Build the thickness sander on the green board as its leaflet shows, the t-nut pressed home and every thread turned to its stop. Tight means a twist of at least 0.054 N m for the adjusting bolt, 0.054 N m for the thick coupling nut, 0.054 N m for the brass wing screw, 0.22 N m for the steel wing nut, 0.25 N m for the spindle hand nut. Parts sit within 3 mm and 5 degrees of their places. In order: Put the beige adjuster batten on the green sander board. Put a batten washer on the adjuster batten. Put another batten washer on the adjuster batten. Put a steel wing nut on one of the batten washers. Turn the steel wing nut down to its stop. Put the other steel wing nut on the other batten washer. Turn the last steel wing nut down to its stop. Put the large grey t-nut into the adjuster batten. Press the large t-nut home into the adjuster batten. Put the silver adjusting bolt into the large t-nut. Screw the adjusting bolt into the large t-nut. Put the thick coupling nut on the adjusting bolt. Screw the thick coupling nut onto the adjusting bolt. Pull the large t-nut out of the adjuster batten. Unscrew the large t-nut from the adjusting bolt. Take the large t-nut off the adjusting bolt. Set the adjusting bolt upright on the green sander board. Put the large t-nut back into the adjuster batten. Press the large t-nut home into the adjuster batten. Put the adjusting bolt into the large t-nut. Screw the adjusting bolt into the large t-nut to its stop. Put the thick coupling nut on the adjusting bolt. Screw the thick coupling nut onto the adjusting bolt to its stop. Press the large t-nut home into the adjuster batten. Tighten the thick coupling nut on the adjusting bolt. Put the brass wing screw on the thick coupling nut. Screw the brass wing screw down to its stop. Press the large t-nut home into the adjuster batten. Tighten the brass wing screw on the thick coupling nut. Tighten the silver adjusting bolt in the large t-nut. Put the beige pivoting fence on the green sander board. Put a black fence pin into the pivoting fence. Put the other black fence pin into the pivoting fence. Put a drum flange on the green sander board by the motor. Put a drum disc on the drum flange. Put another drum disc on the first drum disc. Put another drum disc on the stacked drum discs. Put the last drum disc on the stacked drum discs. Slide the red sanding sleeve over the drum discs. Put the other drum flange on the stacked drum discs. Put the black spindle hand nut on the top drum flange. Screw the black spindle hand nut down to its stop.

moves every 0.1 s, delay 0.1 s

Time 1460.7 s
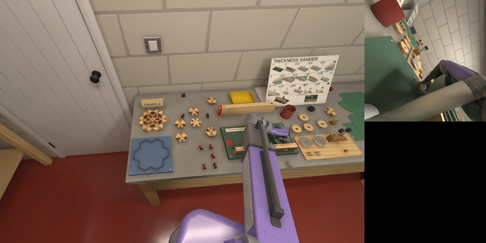C552 R629695364543579457589455507000t515534621i516562622m507533572r492529566l483531557e576658357

R505498500495501531500i500501500
R508498500492501546500t500498499
R509498501490501552500t500498500
R508499501491500553500t500495500i499504500r500501501l500500501
R508501501492499553500t500494500i499506500m500501503r500500503l500500506
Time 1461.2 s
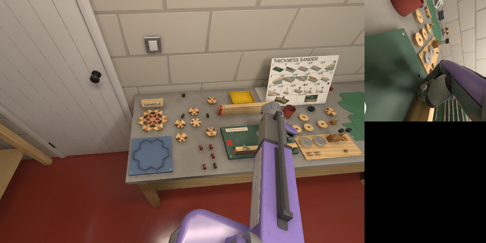C552 R630695364497586448599509508001t515532621i516564623m507532573r492528566l483531556e595643362

R507500501495499543500i499505500m500503509r499502506l500499507
R504499500498500523500t500498501i500502500m500502507r499502506l499501507
R501499499r500501505l500501505
Ri500499500m500501503r500500504
Rr500501503l500501502
